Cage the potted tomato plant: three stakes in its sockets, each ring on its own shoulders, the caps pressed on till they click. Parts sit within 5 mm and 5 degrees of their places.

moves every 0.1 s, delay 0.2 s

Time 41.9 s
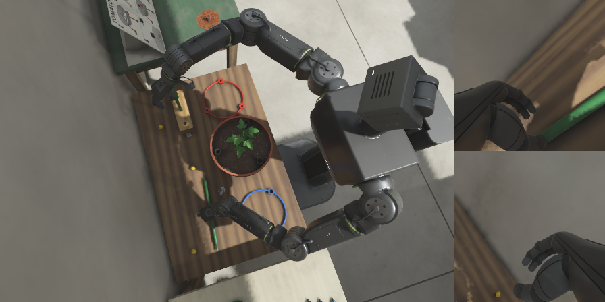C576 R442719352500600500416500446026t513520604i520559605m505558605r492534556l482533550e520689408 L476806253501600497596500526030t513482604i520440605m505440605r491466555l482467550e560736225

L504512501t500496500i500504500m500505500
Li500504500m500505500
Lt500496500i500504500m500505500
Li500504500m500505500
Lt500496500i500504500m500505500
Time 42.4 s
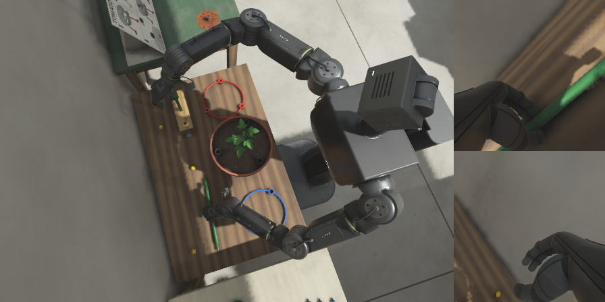C576 R442719352500600500416500446026t513520604i520559605m505558605r492534556l482533550e520689408 L478813254501600498598500520017t513477604i520446605m505448605r491466555l482467550e562738226

Lt499500500i500504500m500501500
Lt500501500i500504500
L501492499
L501477499t501491498i500502499m500505498
L501463500498501501500t501484495i499504498m499508497r500500498l500500498e499487482
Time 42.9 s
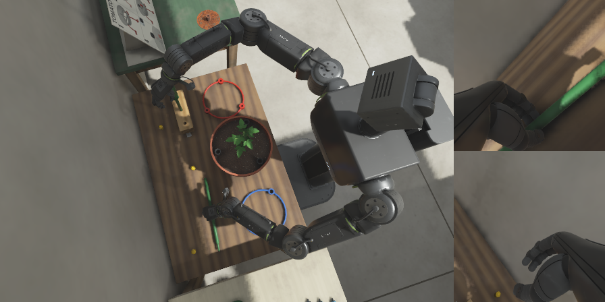C576 R442719352500600500416500446026t513520604i520559605m505558605r492534556l482533550e520689408 L478812254501600498598500520013t513477605i520451605m505451606r491466555l482467550e562738226

L501455501495505501500t502479493i499506497m499510495
L501457502490508500500t501482494i498507497m499509496r500500497
L502464503486512499500l501500498
L502471504483514499500i499508497r500500498
L502474505481516500500r500500498l501500498
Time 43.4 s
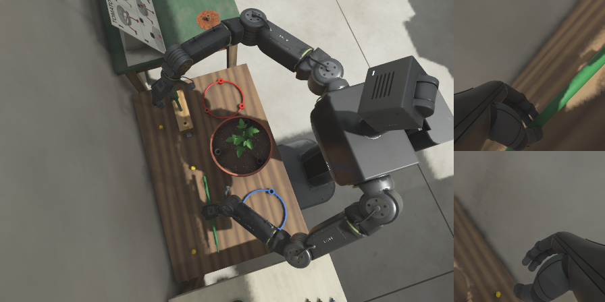C576 R442719352500600500416500446026t513520604i520559605m505558605r492534556l482533550e520689408 L478798254500600491599502515010t513473604i519451605m505452605r491466553l482467548e562734220

L502476505481516500500
L502476505481516501500r500500498l500500498
L503476504482516501500
L504476505482517502500r500499498l500500498
L503475504483518503500
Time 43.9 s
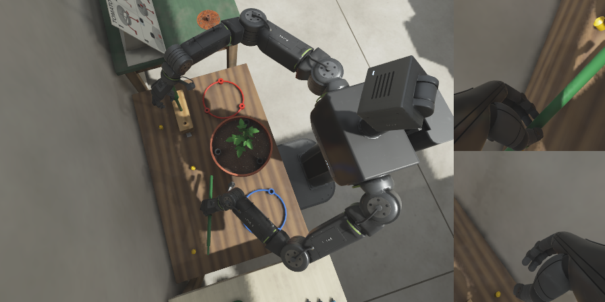C576 R442719352500600500416500446026t513520604i520559605m505558605r492534556l482533550e520689408 L478788255495594466600503493010t513474604i520451605m505452605r492466550l482467545e559729218

L504475505484518504500e495485491
L504474505485519505500e496484489
L505475506486519506500r500499499l500499499e498484488
L505475505486520507500
L505475505487520507500
